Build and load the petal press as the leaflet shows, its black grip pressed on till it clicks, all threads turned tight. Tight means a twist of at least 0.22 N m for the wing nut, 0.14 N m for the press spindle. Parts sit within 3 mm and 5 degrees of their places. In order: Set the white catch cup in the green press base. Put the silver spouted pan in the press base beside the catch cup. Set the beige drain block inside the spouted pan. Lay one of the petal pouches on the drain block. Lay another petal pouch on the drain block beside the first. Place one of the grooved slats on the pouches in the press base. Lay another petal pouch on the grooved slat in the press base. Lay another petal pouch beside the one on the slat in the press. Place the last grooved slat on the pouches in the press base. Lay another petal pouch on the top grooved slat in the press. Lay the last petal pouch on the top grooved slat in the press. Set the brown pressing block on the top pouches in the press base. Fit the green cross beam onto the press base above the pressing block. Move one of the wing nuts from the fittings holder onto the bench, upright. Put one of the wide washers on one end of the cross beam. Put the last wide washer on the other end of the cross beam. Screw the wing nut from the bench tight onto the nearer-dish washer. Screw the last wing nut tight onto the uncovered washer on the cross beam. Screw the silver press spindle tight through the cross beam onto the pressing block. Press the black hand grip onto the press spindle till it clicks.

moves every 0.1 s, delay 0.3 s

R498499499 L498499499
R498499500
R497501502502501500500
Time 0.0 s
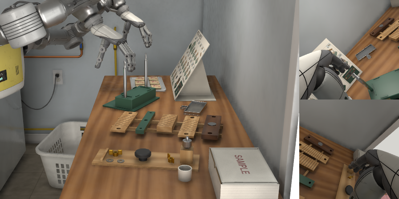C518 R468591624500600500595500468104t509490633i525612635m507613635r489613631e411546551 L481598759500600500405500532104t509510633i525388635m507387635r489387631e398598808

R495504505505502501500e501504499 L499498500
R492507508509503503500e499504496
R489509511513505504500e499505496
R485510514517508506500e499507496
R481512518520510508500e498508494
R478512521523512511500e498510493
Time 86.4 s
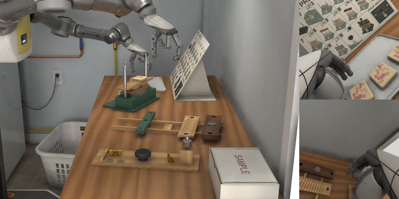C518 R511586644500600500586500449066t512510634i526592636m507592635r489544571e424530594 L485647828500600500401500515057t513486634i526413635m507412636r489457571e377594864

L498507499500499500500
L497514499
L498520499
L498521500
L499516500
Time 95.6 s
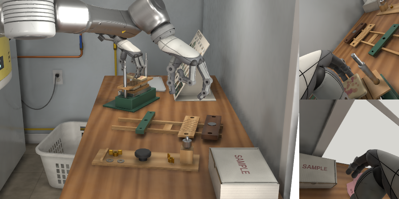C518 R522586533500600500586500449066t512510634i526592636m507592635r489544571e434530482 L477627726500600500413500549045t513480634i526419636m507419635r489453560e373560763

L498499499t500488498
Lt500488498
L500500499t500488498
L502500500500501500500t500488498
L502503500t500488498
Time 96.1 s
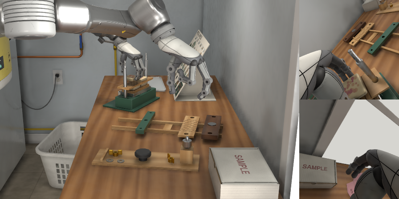C518 R521586533500600500586500449066t512510634i526592636m507592635r489544571e434530482 L477628726500600500413500549045t513480634i526419636m507419635r489453560e372560763

L500508500t500488498
L499510499t500488498
L499508499t500488498
L499504499t500488498
Lt500488498
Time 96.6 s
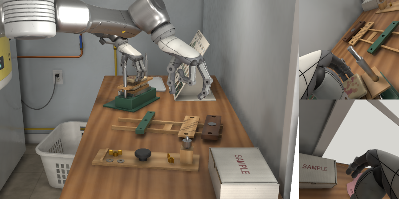C518 R522586533500600500586500449066t512510634i526592636m507592635r489544571e434530482 L478630727500600500414500550045t513480634i526419636m507419635r489453560e373562762

Lt500488498
Lt500488498
Lt500488498
Lt500494499i500503500m500504499
Lt500499500i500501500m500501500
Lt500501500i500499500m500499500
L499498499
L499495499i500499500m500499500
L499490499t500501500i500499500m500499500
L500484499t499504500i500496500m500496500
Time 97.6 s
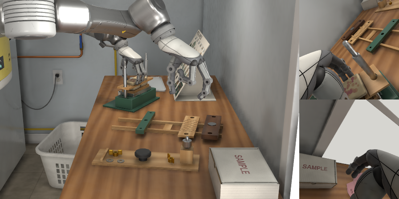C518 R521586533500600500586500449066t512510634i526592636m507592635r489544571e434530482 L478632727500600500413500550048t513482634i526418636m507418636r489453560e373564762

L503479497500499500500t499508500i500492500m500492500r500502505
L512479491500498500500t499506500r500503507
L528485481500497500500r500503507
L541493473500496500500r500501506
L548499468500495500500
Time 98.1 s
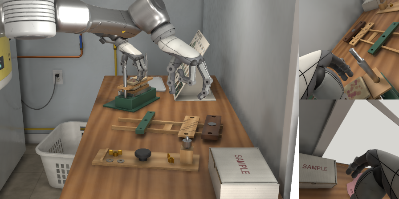C518 R521586533500600500586500449066t512510634i526592636m507592635r489544571e434530482 L480626726500600500413500549060t512488634i526411636m507411636r489454563e375561762

L547503464500494500500
L544505458500494499500r500500501
L539507454501494499500
L535508451501494499500
L532509449500494499500
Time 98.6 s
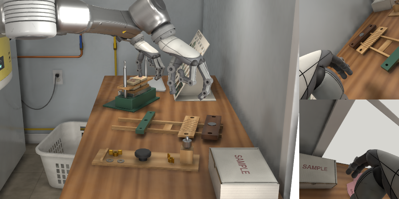C518 R522586533500600500586500449066t512510634i526592636m507592635r489544571e434530482 L501624711499600499409499542064t512490634i526409636m507409636r489456570e399580754

L529511447500494499500
L527512446500494499500
L525511446500495499500
L524512446500495499500
L524514446501494499500
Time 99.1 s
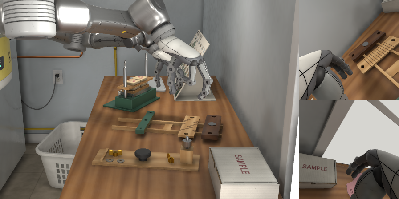C518 R522586533500600500586500449066t512510634i526592636m507592635r489544571e434530482 L519629686499600500405499533064t512490634i526409636m507409636r489456571e421593737

L522517447500494499500
L520520452500495499500
L515523464500497499500
L508524480500498499500
L502521494
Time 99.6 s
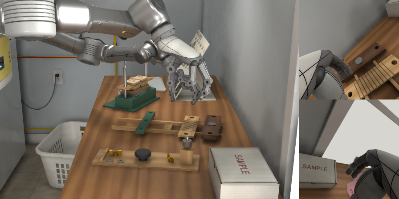C518 R522586532500600500586500449066t512510634i526592636m507592635r489544571e434530482 L532636659499600500403499523064t512490634i526409636m507409636r489456571e437601714

hold
hold
hold
L499500500
L498502500
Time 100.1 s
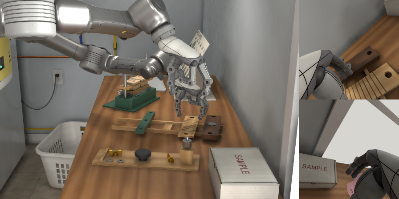C518 R521586533500600500586500449066t512510634i526592636m507592635r489544571e434530482 L535645651500600500402500521064t512490634i526409636m507409636r489456571e438605708

L496508501
L496513502500501500500
L497518502
L499517501
L499512500
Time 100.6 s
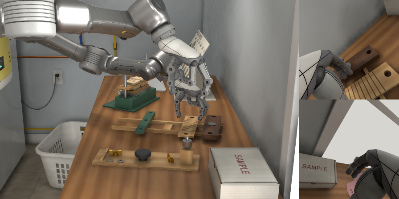C518 R521586532500600500586500449066t512510634i526592636m507592635r489544571e434530482 L534648651500600500402500521064t512490634i526409636m507409636r489456571e437607708

L498504500e500500500
L495501501e500499502
L494500502
L493500502
L495502501
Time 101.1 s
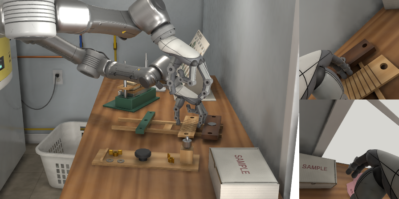C518 R522587532500600500586500449066t512510634i526592636m507592635r489544571e434530482 L534654651500600500402500522064t512490634i526409636m507409636r489456571e436608708

L498505501
L500506500
hold
hold
hold
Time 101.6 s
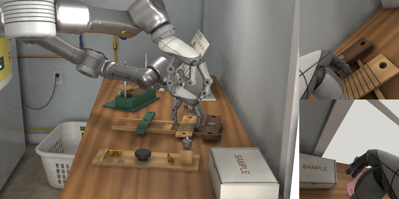C518 R521586532500600500586500449066t512510634i526592636m507592635r489544571e434530482 L532656652500600500402500522065t512490634i526409636m507409636r489456571e435610708

hold
hold
L499499501
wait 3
Lt500497500i500503500m500503500
Lt501495500i500505500m500505500
Lm500505500
Lt501496500i500505500m500505500
Lt500501500i500505500m500506500
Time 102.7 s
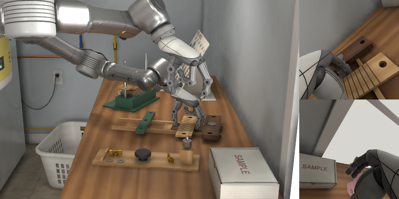C518 R521586532500600500586500449066t512510634i526592636m507592635r489544571e434530482 L532656652500600500402500522062t512488634i526411636m507410636r489456571e435610708

Lt500498500i499501500m500501500
Lt501489499i499503499m500503499r500500499
Lt502480498i499506499m500506498r500500497
L499496501t501478497i499509499m499509498
L499491501t501479496i499512498m499512497r500500497
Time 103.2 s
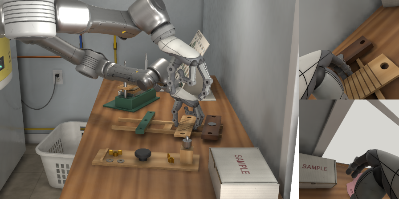C518 R521586532500600500586500449066t512510634i526592636m507592635r489544571e434530482 L532656652500600500402500522056t512487634i526415636m507415636r489456571e435610708

L497483504t501479496r500500497
L493476510500502500500t501480496r500500497
L486469521500504500500t501479497i499511499r500499497
L479465534500506500500t501478497r500499497
L473464544500507500500t501478497r500499497
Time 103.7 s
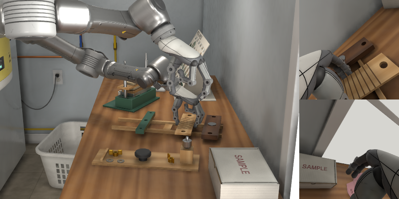C518 R522586532500600500586500449066t512510634i526592636m507592635r489544571e434530482 L532653653500600500402500522053t513484634i525415635m507415635r489456567e435609710

L471464548500508500500t501478497r500499497
L470465548500508501500t501478497
L470465548500508501500t501478497r500499499e471465544
L470466548500508501500t501478496r500499499
L469466549500508501500t500478496
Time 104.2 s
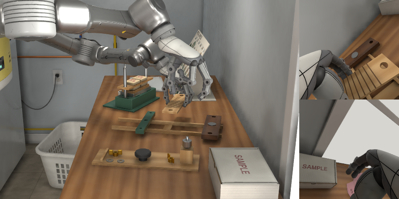C518 R521586533500600500586500449066t512510634i526592636m507592635r489544571e434530482 L521635672501600500406501533053t513484634i525416635m507415635r489455561e423597733

L469466549499507501500t500478496
L469467550499506501500t500479497
L469467549500505501500t500479496
L469467549500504500500t500478496
L468468549500503500500t500478496
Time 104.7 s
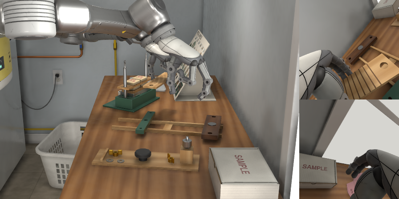C518 R521586533500600500586500449066t512510634i526592636m507592635r489544571e434530482 L506618696501600500411501545053t513484634i525416635m507415635r489453560e404577753

L468469549t500478497
L468472548500501501500t500478497
L470479546t500478496
L476490536t500478496i500510499
L486504521t499478496m500510498
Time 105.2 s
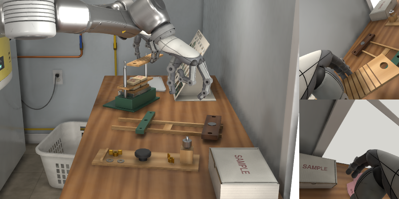C518 R521586533500600500586500449066t512510634i526592636m507592635r489544571e434530482 L490603721501600500413501550053t513484634i525416635m507415635r489453560e382554761

L494512508t499479496
Lt499479496
Lt499479496
L498498499t499479496
Lt499479496
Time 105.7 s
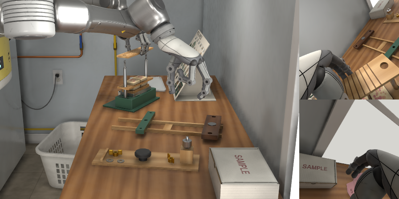C518 R521586533500600500586500449066t512510634i526592636m507592635r489544571e434530482 L482602734500600500414500550053t513484634i526415636m507415635r489453560e375545762

Lt499479496
Lt499479496
L498499498t499479496
Lt499479496
Lt499479496
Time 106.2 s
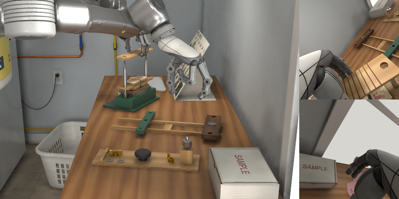C518 R521586533500600500586500449066t512510634i526592636m507592635r489544571e434530482 L482603734500600500413500550053t513484634i526415636m507415635r489453560e375545762

Lt499479496
Lt499479496
Lt499479496
L498500499t499479496
L499502498t499479496
L499507498499499500500t499479496
L499511499t499479497
L498514500t499479497
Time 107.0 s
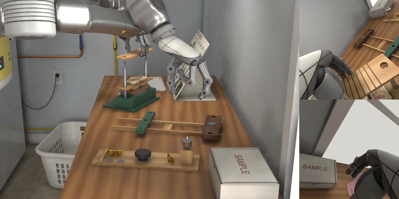C518 R521586533500600500586500449066t512510634i526592636m507592635r489544571e434530482 L482603734500600500413500550053t513484634i526415636m507415635r489453560e375545762

L498514499t499479496
L498512499t499479496
L498507499t499479496
L498503499t499479496
Lt499479496
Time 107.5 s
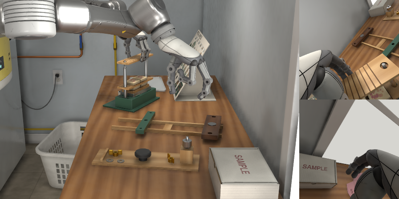C518 R521586533500600500586500449066t512510634i526592636m507592635r489544571e434530482 L482610733500600499413501549053t513484634i526415636m507415635r489453560e375550762

Lt498479496
Lt498479496
Lt498479496
L499499499501500499500t498479496
L499500499t498479496
L499502500t498479496
L499504500t498479496
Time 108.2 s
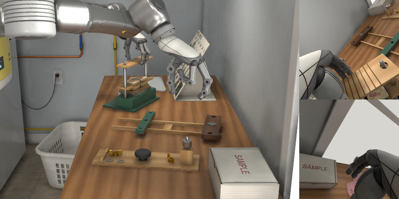C518 R521586533500600500586500449066t512510634i526592636m507592635r489544571e434530482 L482612733500600499413501549053t513484634i526415636m507415635r489453560e375551762

L499505499t498479496
L498505499t498479496
L498504499t498479496
L498504499t498479496
L499504499t498479496
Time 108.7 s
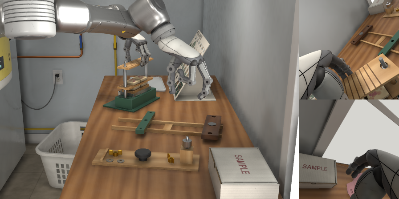C518 R521586533500600500586500449066t512510634i526592636m507592635r489544571e434530482 L483614734501600500413501549053t513484634i526415636m507415635r489453560e375552762

L499505499t498479496
L499505499t498479496
L498504499t498479496
L498504499t498479496
L499504499t498479496
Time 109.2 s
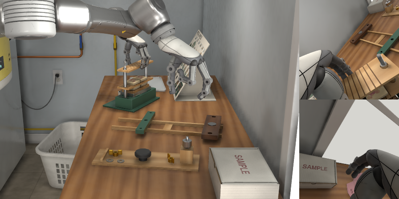C518 R521586533500600500586500449066t512510634i526592636m507592635r489544571e434530482 L482617734501600500413501549053t513484634i526415636m507415635r489453560e375555762

L499505499t498479496
L499504499t498479496
L498505499t498479496
L499504499t498479496
L499505499t498479496
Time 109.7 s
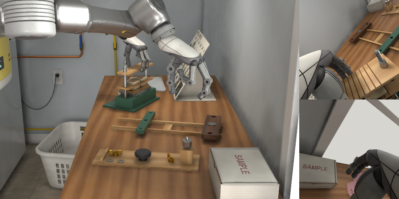C518 R521586533500600500586500449066t512510634i526592636m507592635r489544571e434530482 L482620734501600500413501549053t513484634i526415636m507415635r489453560e375556762

L499504499t498479496
L498505499t498479496
L498504499t498479496
L498504499t498479496
L499504499t498479496
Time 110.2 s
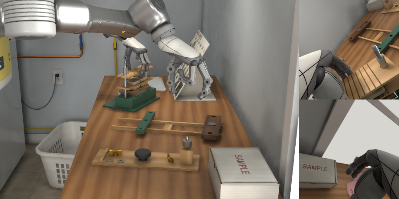C518 R521586533500600500586500449066t512510634i526592636m507592635r489544571e434530482 L483623733501600500413501549053t513484634i526415636m507415635r489453560e375558762

L499505499t498479496
L499505499t498479496
L499505499t498479496
L498505499t498479496
L498504499t498479496
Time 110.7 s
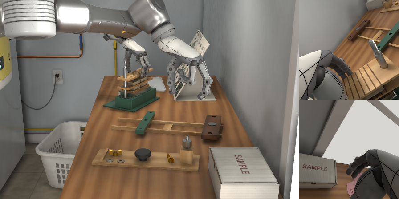C518 R521586533500600500586500449066t512510634i526592636m507592635r489544571e434530482 L482626733501600500413501549053t513484634i526415636m507415635r489453560e376560762

L499504499t498479496
L499504500t498479496
L499504500t498479496
L499502499t498479496i499511498
L499500499t497479496
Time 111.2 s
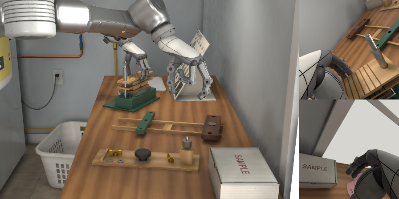C518 R521586533500600500586500449066t512510634i526592636m507592635r489544571e434530482 L482630733501600500413501549053t513484634i526415636m507415635r489453560e376563762

Lt497479497
Lt497479497i499510499
Lt498483497i499508499m500508498
Lt499493500i500503500m500503500
L499499499t500501500i500499500m500499500
hold
L499498499i500499500m500499500
L499493499t500500499i500499500m500499500
L499486500t500502500i500497500m500497500
L500477501t499505500i500495500m500495500r500501503
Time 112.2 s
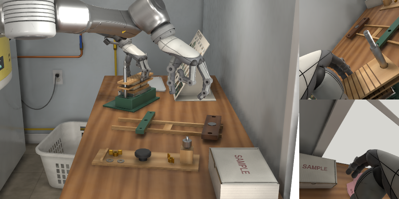C518 R521586533500600500586500449066t512510634i526592636m507592635r489544571e434530482 L482631733501600500413501549056t512487634i526414635m507414636r489453560e376564762

L501469502500498500500t499503501r500502506
L507462509500491500500t500501500r500503507
L515457519500485500500t500499500i499499500r500502507
L519461526500481500500
L520469531500479500500r500500503
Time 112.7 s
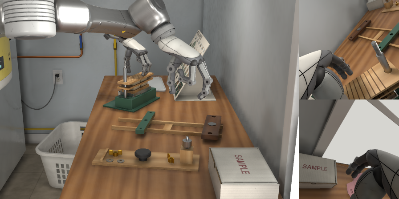C518 R521586533500600500586500449066t512510634i526592636m507592635r489544571e434530482 L483621735501600500412501547065t512491634i526409635m507409636r489455564e376556762

L515485535500480500500
L508500539501483500500r500500501
L500517542501486500500
L495529544501489500500
L490538544501491500500
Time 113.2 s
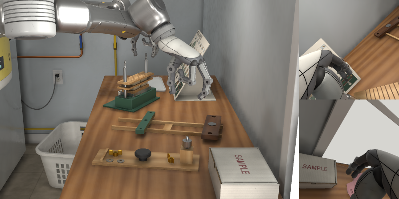C518 R522586533500600500586500449066t512510634i526592636m507592635r489544571e434530482 L492607750500600499401500516065t512490634i525409635m507409636r489457571e379554762

L489540544501493500500
L488542543501493500500
L488542542501494499500
L488544538501494500500e503525497
L490543533501495500500
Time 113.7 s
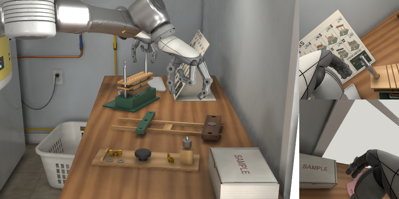C518 R521586533500600500586500449066t512510634i526592636m507592635r489544571e434530482 L490623772500600499400500499065t512490634i525409635m507409636r489457571e377562762

L493536521501497500500
L496529509
L498516502
hold
hold
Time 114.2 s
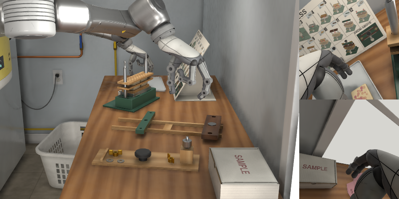C518 R522586533500600500586500449066t512510634i526592636m507592635r489544571e434530482 L486644789500600499400500490065t512490634i525409635m507409636r489457571e379573760

L499499498500499500500
L499499499
hold
hold
hold
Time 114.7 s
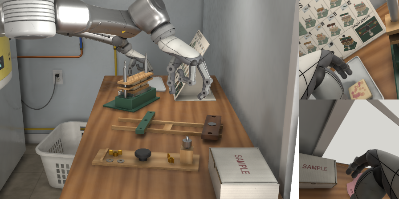C518 R521586533500600500586500449066t512510634i526592636m507592635r489544571e434530482 L486647789500600500401500490065t512490634i525409635m507409636r489457571e379575760

hold
L499497498
hold
L499498499
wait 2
L501504500500502500500t501496500i500503500m500503500
L502511500500504500500t500496500i500502500m500502499
L502519500t501487499i500506500m499506499r500499498
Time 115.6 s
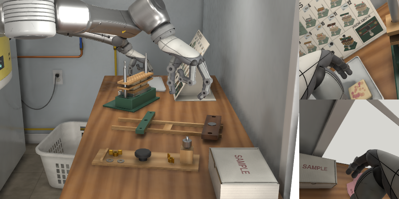C518 R521586533500600500586500449066t512510634i526592636m507592635r489544571e434530482 L486646789500600500401500490065t512490634i525409635m507409636r489457571e379574760

L501522499t500499500i500502500m500502500r500500501
L499519499t500493500i500504500m500505500r500500499
L498511499501500499500t499505500i500499500m500499500r500500501
L499504499
hold
